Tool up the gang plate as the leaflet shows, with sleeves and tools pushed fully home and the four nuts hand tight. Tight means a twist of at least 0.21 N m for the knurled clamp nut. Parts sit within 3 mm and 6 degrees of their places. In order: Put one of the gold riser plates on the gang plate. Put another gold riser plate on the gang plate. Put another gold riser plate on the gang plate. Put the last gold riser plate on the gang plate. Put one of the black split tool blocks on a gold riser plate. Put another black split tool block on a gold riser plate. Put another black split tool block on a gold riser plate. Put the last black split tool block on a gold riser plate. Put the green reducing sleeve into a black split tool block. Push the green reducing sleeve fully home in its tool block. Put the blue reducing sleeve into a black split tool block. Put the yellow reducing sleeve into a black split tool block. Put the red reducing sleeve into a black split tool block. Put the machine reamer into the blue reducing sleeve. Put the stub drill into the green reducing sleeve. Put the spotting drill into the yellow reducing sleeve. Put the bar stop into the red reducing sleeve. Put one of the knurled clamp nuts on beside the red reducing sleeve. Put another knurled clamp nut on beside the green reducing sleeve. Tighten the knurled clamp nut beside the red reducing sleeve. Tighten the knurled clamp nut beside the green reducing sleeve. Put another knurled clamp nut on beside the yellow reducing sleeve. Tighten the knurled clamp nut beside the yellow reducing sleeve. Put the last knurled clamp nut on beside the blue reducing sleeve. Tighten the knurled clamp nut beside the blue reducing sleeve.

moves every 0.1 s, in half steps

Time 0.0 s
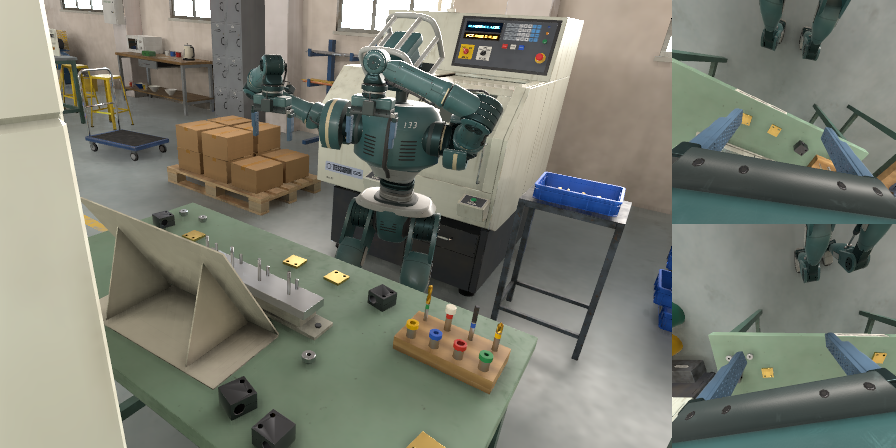C524 R454587610499600500593501464110e432559677 L527576561499600499593501464110e595549543

hold
hold
R498502502
R496504501500502500500
R493504503500504500500e502500509
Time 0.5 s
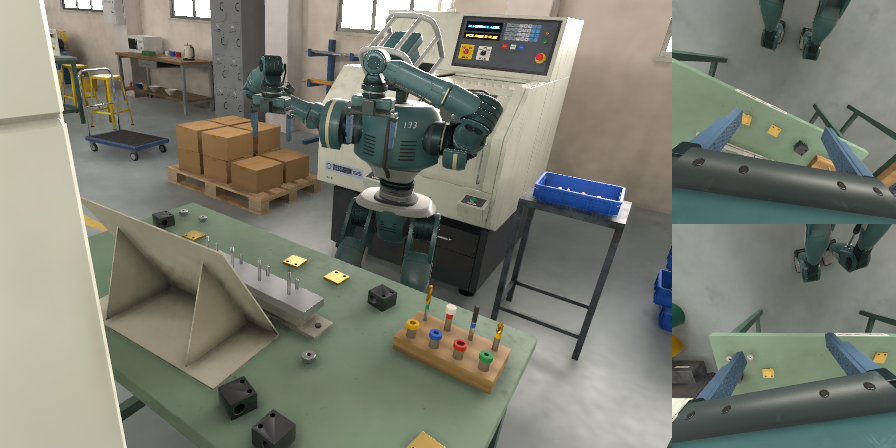C524 R453587610499600500593501463110e431560677 L527576561499600499593501464110e595549543

R491506504500504500500e504500511
R487508504500506502500e502504511
R485512505500508502500e501508514
R484514507500508500500e501512514
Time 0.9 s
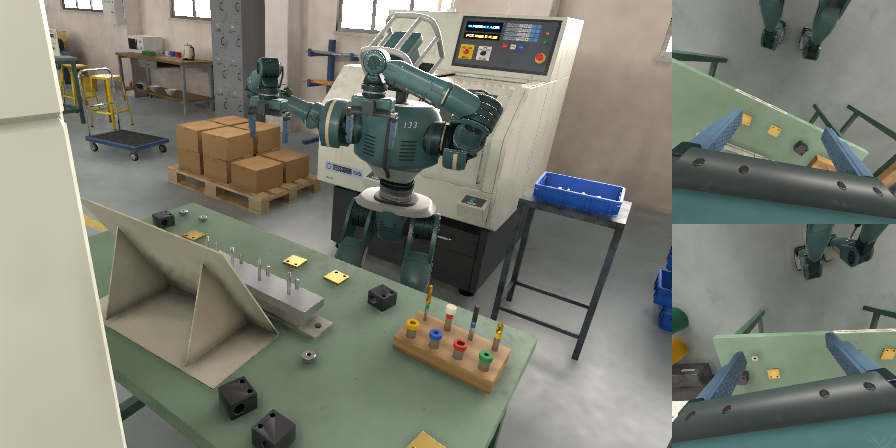C524 R450589611498600500591501458110e432561679 L527576561499600499593501464110e595549543

R482516507498508500500e501514514
R480518507498508500500e501516514
R480520507500508500500e501514514
R480522507500508500500e501516514
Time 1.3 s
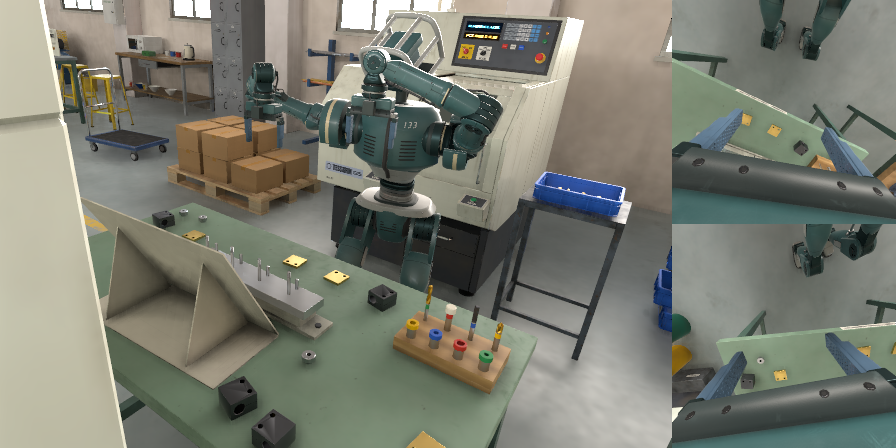C524 R446594613499600499588500452110e432564682 L527576561499600499593501464110e595549543

R482524507500508500500e501518514
R482528507500508500500e501520516
R485530505500506498500e500522512
R487530504498506498500e500524510
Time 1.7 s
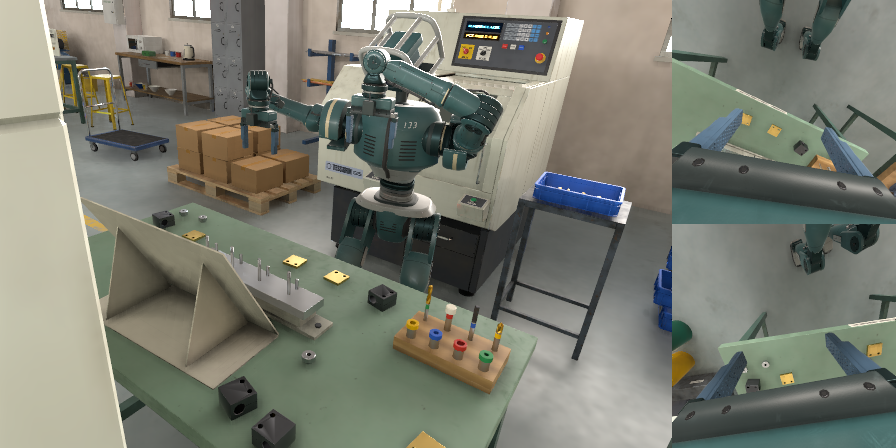C524 R442600614500600499585499447110e432569685 L527576561499600499593501464110e595549543

R487530504500506500500e499524508
R489532502500504500500e497526504
R492534499e497524504
R493532497500502498500e496524499
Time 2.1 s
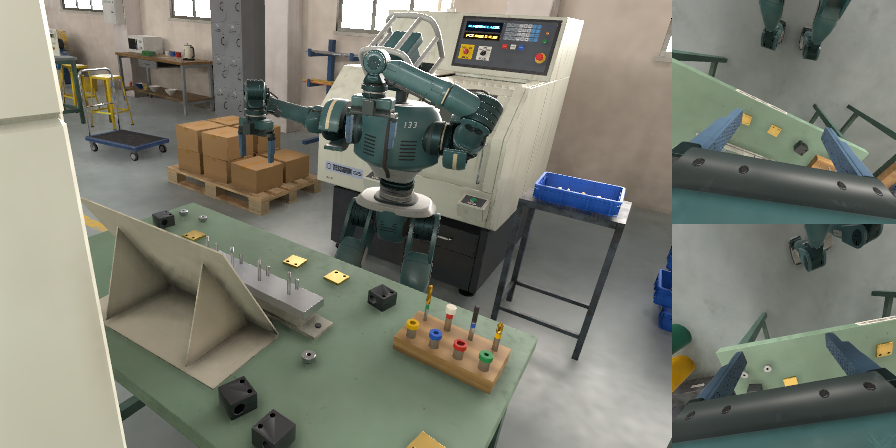C524 R439607615501600498583498444110e432574687 L527576561499600499593501464110e595549543

R495530495e496520499
R497530493e495520495
R499528494e495520495
R499526494500498502500e495516493
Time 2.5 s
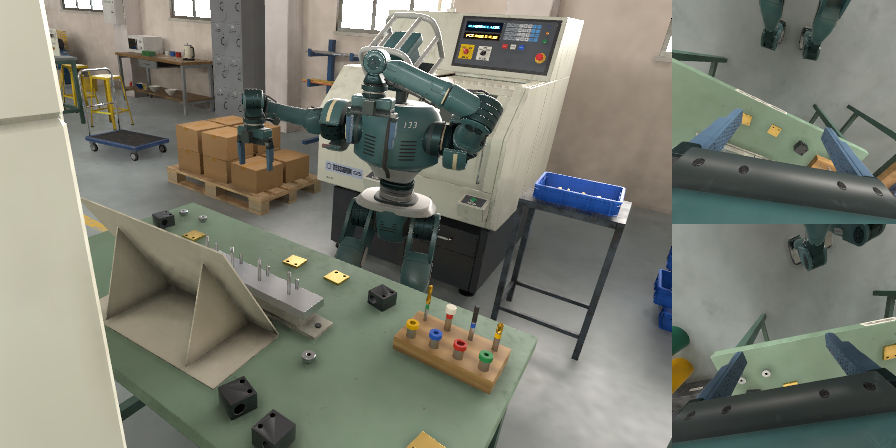C524 R439614613502600498583497444110e431579686 L527576561499600499593501464110e595549543

R499524494502498502500e495512493
R500522492502498500500e494510491
R501520492502498500500e494510491
R501518494500496502500e495508493
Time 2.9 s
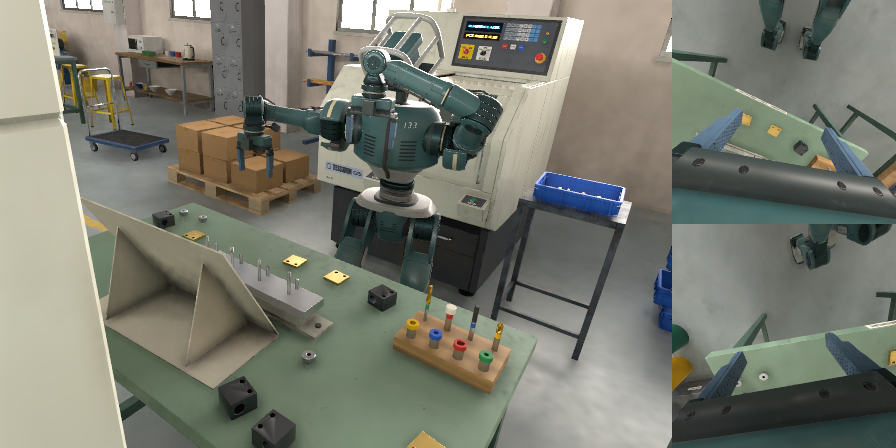C524 R439619612501600499584499445110e430581684 L527576561499600499593501464110e595549543

R501514494500496502500e495508495
R501512494e495506493
R499510496502500502500e495504493
R500508498e497502495
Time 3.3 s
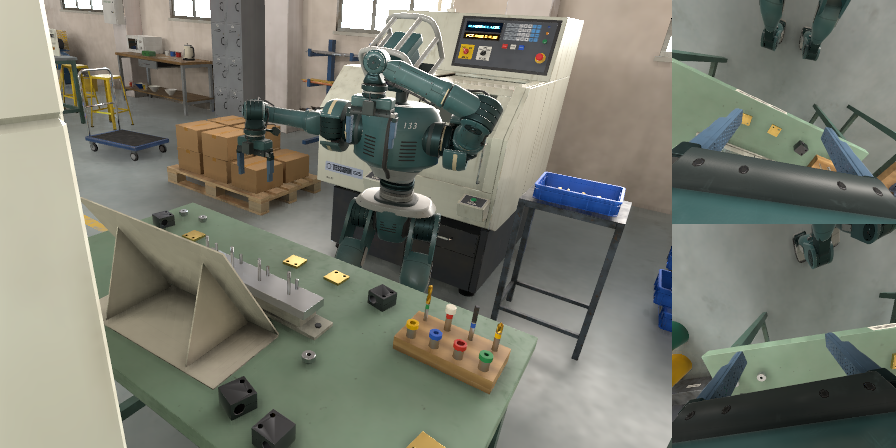C524 R439622611500600500584500446110e430582683 L527576561499600499593501464110e595549543

R500506498500498500500e496502497
R500504498500498500500e498500498
Re498500500
hold
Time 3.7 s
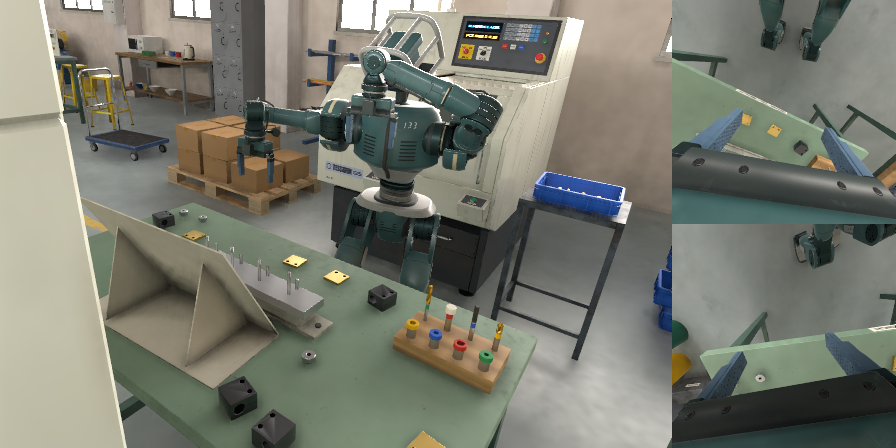C524 R439622610500600500585500447110e430583682 L527576561499600499593501464110e595549543

hold
hold
B503500499
B510502495
B521504491
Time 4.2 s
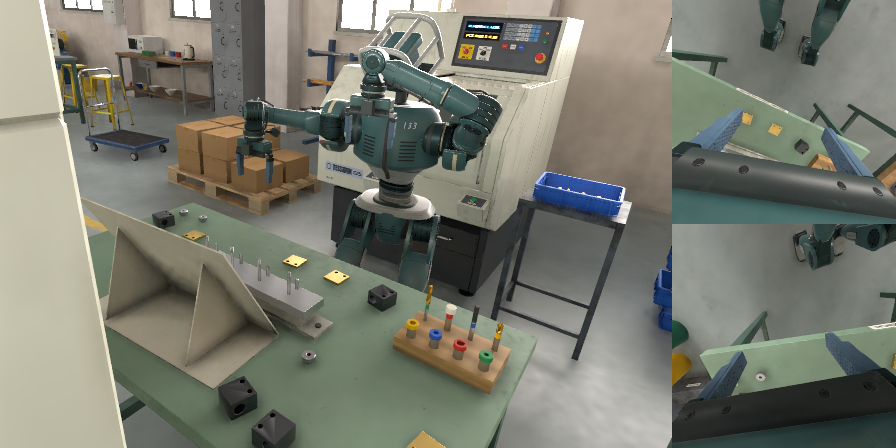C524 R438622609500600500584500446110e429583681 L526576559499600499593500463110e594549541

B533506486
B542507482
R498502498 B550509478
B556509475
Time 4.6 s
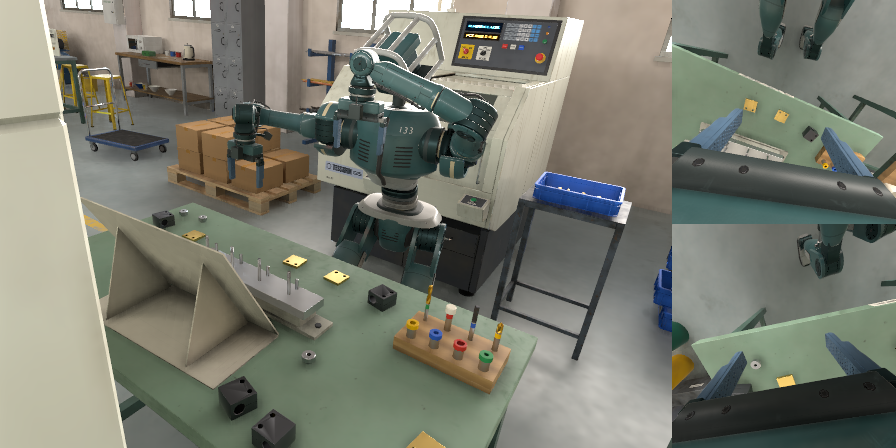C524 R433622599500600500581500442110e428583671 L518576544499600499591500458110e585549522

B561510473
B564510472
B564510472
B561510473
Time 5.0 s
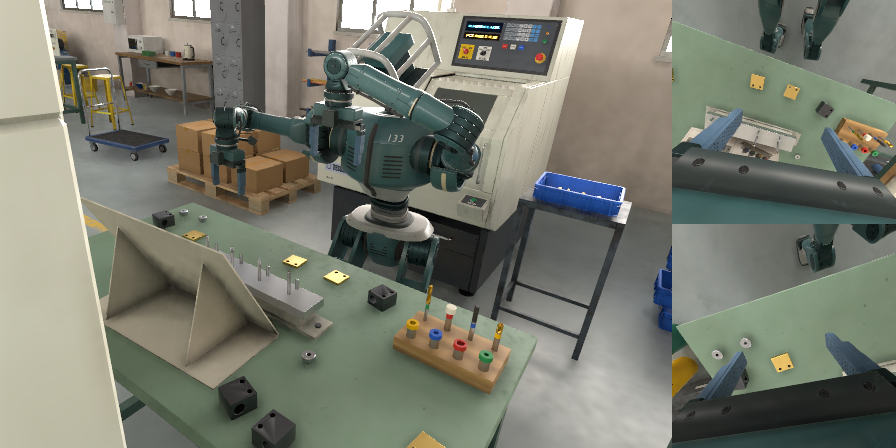C524 R422622580500600500575500434110e424583654 L501576518499600500586501450110e568549493

B557510475
B551509477
B544507480
B535506484
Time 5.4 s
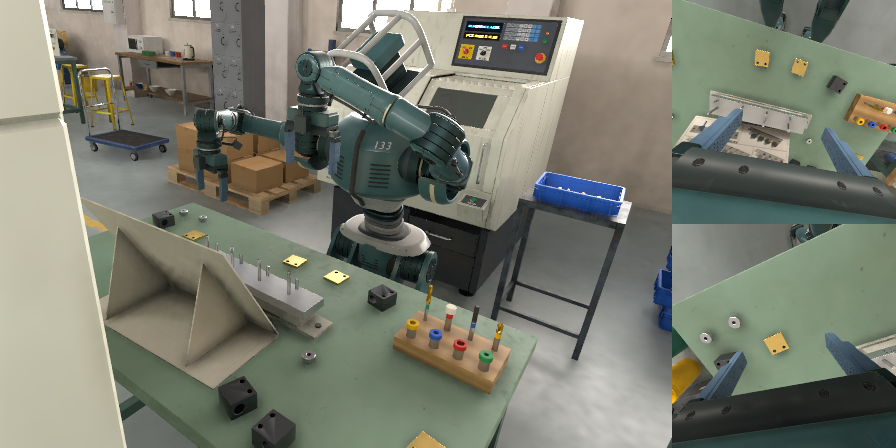C524 R413622568500600500571500429110e420583641 L488577500499600500583501444110e552549469

B525504489
B514503494
hold
hold
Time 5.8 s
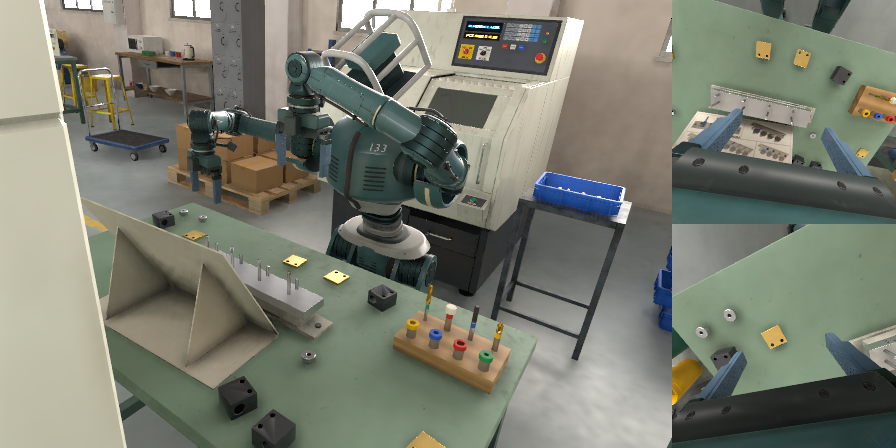C524 R411622565500600500570500428110e419583637 L485576496499600500582501443110e546549462

hold
hold
hold
R531514487505508487460 L515502472500494500460e530490493
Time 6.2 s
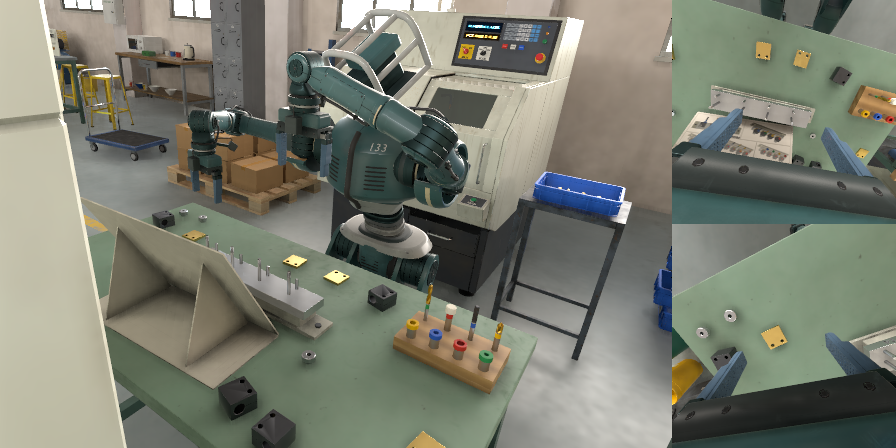C524 R411622565500600500570500428110e419583637 L485576496499600500582501443110e547549463

R566530476512516470460 L531508443500488500460e563478487
R597540469523526455460 L545522413500476500460e590476484
R620544470528536448465 L552538396500466500500e593496479
R628542469532542451500 L557548393502464500500e586524473
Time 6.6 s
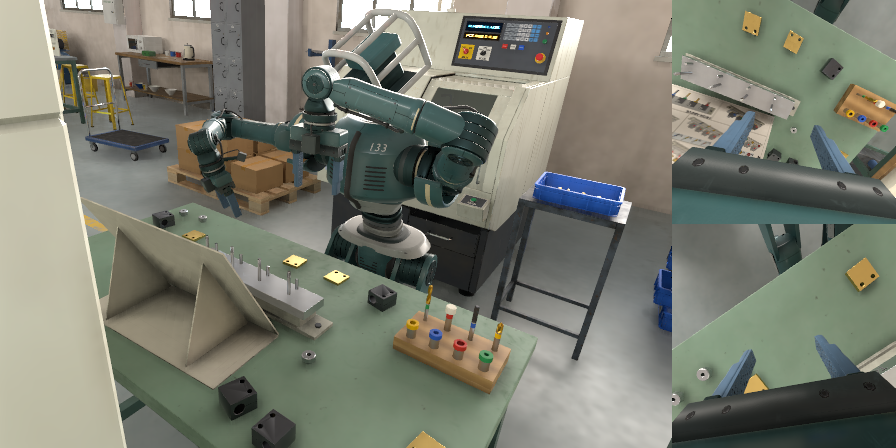C524 R430631558531594511553492416083e412584626 L494581479499600499591501458078e564546459

R629538465534542462500 L557554393500462500500e579538472
R625534462533540474500 L555554392500462500500e569540478
R625530460531540485500 L554556394500462498500
R623526454527540497500 L556558395500462498500
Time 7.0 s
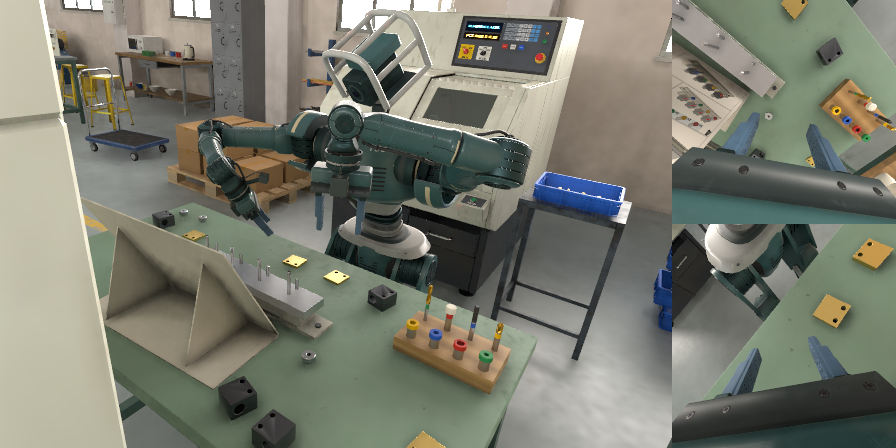C524 R458638550555581520524507403066e406589610 L506594455499600501599501485065e580555454

R619522449525540507500 L554558396498462500500
R616520444521542518500e493512375 L554560396498462500500
R611516441517542530500e503494352 L554562396498464500500
R601510438511544539500e523474331 L551562400498466500500
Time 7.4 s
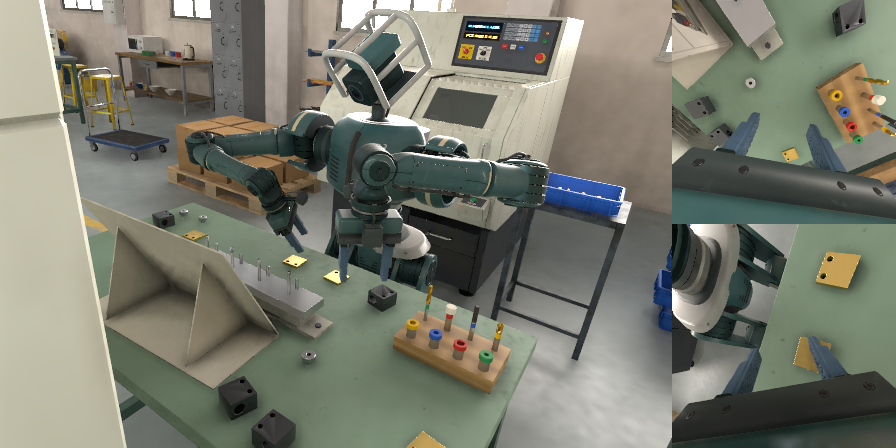C524 R486644536547586517486526405066e405592582 L520609429500600500598500518065e590564452

R594506434506544546500e548458318 L549560403500466500500
R582500430497544550500e576458321 L546556409500466500500e507516497
R572498428490546555500e605458332 L544554415498468500500e507522497
R560498430489540549500e614466361 L542554414496468499500e497534493
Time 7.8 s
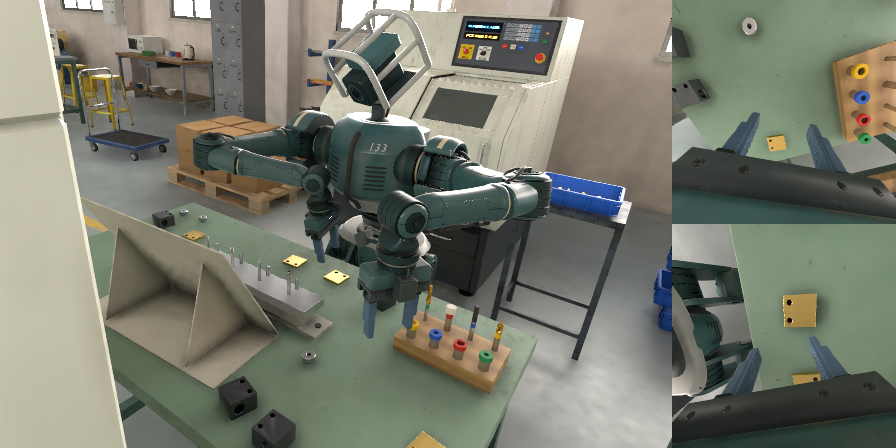C524 R504644521514599505448512416066e422583542 L531621409500600500591500542065e593569451

R546500437489528537500e602476403 L548564407498466500500
R531502455492518523500 L547568403498464500500
R512502480494508509500 L547570403498462500500
R503500496 L540568416498468500500
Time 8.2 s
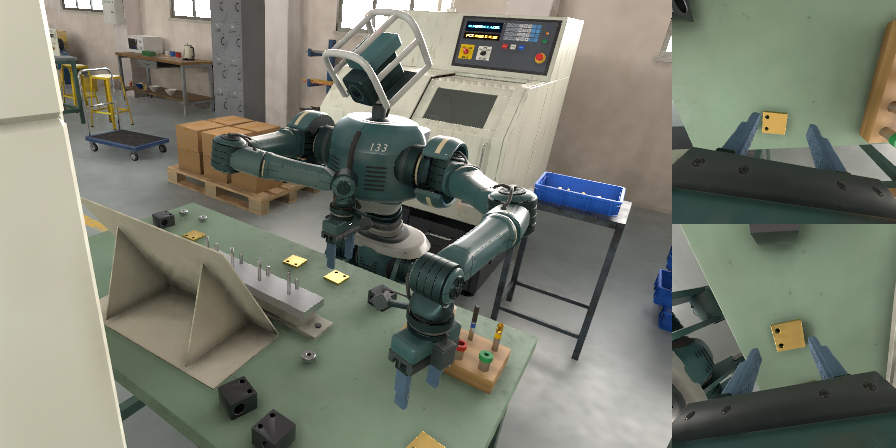C524 R509644513500600500437500422066e437579528 L542637388501600501575499566065e587577449

L528558438498480500500
L515540462498490502500
L503518482498496502500
hold
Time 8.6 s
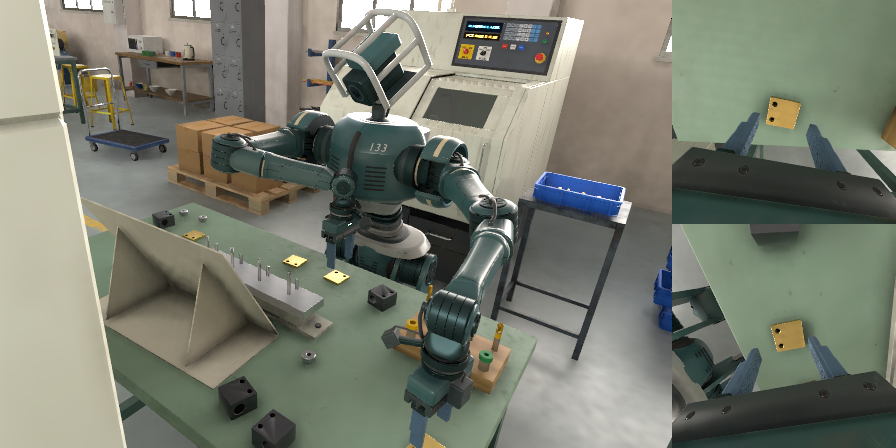C524 R509644513500600500438500422066e437579528 L545644381500600500570500571065e579583448

hold
hold
hold
R493522495500502502500 L500522498
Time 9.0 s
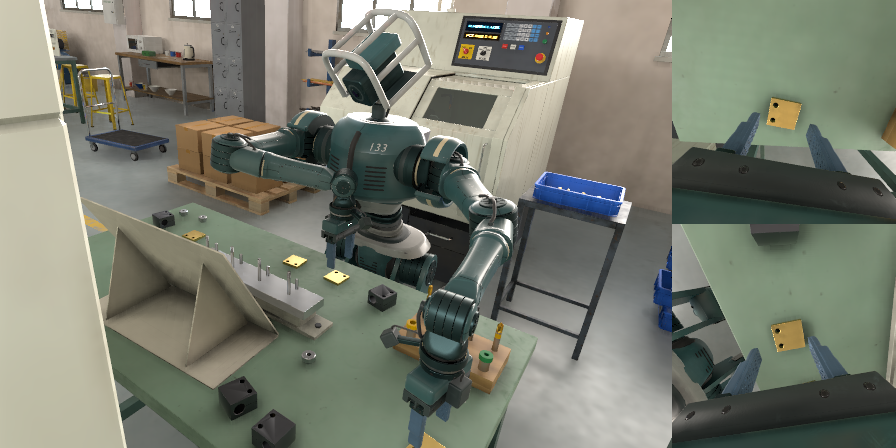C524 R509644513500600500438500422066e437579528 L545645381500600500570500571065e579583448

R490546490500504502500 L503544494500498500500
R493552493500504500500 L501552496
R496546497 L500544500
R500528500 L500526500
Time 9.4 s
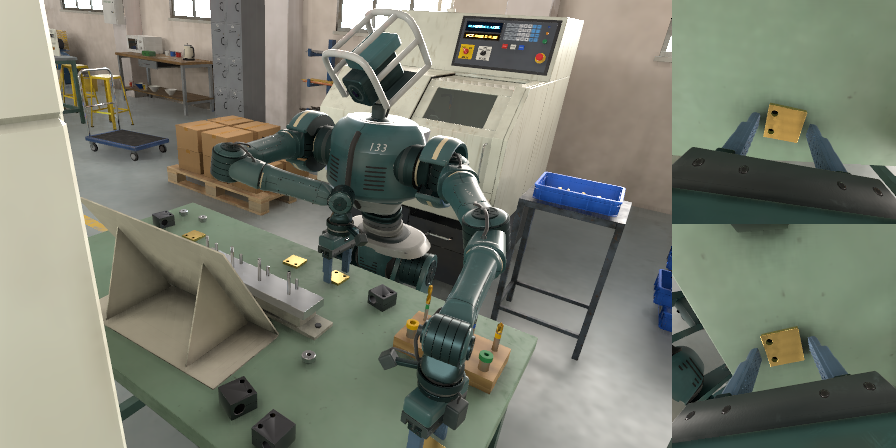C524 R507655511500600500436500423066e437585528 L545655381500600500570500572065e577588448

R500512500 L500510500
L500504500
hold
hold
